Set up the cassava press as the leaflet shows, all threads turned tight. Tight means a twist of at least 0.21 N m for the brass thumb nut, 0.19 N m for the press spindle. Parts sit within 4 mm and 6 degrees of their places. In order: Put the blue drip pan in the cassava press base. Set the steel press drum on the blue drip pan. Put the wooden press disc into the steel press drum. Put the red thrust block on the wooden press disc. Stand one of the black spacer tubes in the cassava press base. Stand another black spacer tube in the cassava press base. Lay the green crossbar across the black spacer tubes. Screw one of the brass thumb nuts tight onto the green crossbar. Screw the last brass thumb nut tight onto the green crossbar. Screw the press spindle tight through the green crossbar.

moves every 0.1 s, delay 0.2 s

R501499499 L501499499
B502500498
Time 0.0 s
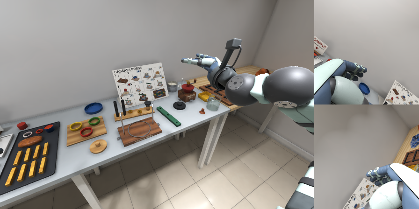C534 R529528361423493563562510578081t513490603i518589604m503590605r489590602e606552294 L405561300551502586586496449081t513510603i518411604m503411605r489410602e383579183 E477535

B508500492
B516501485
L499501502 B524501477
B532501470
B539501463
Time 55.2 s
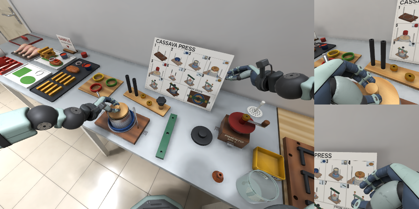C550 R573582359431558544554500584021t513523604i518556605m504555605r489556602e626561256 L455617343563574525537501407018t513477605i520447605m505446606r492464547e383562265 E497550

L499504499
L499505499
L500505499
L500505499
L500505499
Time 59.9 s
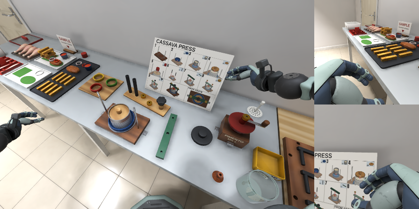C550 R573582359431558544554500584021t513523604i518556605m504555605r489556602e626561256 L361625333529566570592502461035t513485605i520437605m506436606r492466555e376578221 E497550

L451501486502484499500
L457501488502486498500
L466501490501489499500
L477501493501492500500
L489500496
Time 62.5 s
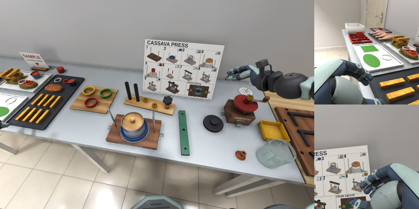C550 R573582360431558544554500584021t513523604i518556605m504555605r489556602e626561257 L332626326508563577599500490035t513485605i520437605m506436606r492466555e376578222 E497550

B509566446
B509566446
B509565447
B509562449
B508560451
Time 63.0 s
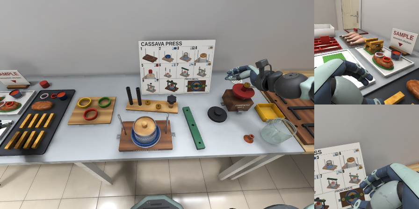C550 R573582360431558544554500584021t513523604i518556605m504555605r489556602e627561257 L333626326508563577599500490035t513485605i520437605m506436606r492466555e376578222 E497550

B508557453
B507554456
B506550459
B505545463
B505540467
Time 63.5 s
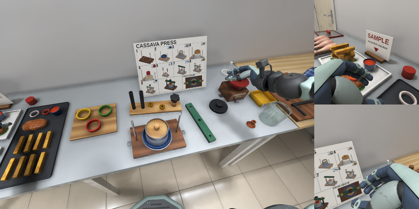C550 R574582359431558544554500584021t513523604i518556605m504555605r489556602e627561257 L333626326508563577599500490035t513485605i520437605m506436606r492466555e377578222 E497550

B504534472
B504528477
B503523481
B502517486
B500510492
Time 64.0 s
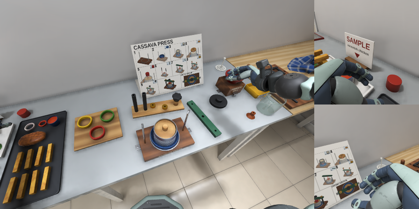C550 R574582359431558544554500584021t513523604i518556605m504555605r489556602e627561256 L333626326508563577599500490035t513485605i520437605m506436606r492466555e377578222 E497550

hold
hold
hold
hold
hold
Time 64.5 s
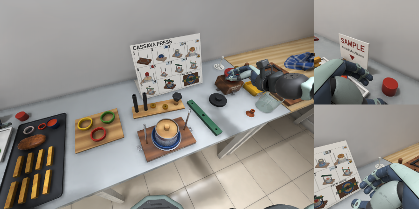C550 R573582359431558544554500584021t513523604i518556605m504555605r489556602e626561257 L333625326508563577599500490035t513485605i520437605m506436606r492466555e376578222 E497550

hold
hold
hold
hold
hold
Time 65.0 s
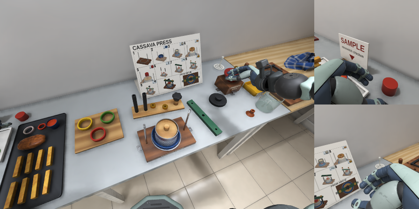C550 R573582359431558544554500584021t513523604i518556605m504555605r489556602e627561257 L333626326508563577599500490035t513485605i520437605m506436606r492466555e376578222 E497550

E503499
E519496
E548491
E582484
E611478
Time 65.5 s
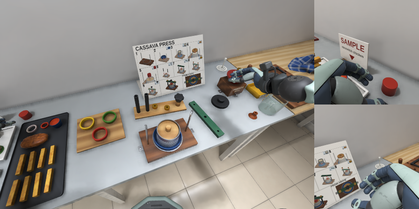C549 R582582354435558549560500580021t513523604i518556605m504555605r489556602e628561247 L340626337514563577598500482035t513485605i520437605m506436606r492466555e376579231 E501549

E630474
E634473
E625475
E602480
E568487
